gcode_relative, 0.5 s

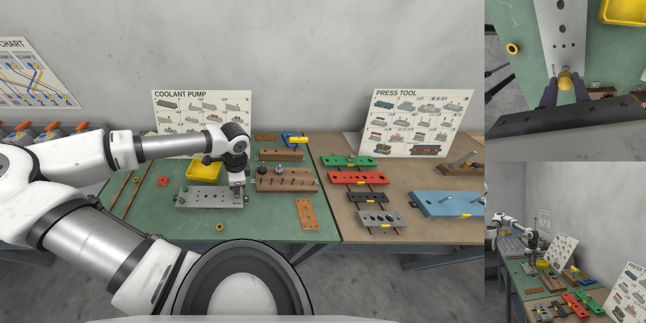R 557 22 87, -1 0 -100, 99 14 -1, 28. Base. Head 0 49. Camera 248 0 575, 66 0 -75, 0 -100 0

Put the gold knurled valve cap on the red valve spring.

G91 G1 X-0.1 Y-1.7 Z-5.0 A0.3 B0.0 C1.3 S0.1
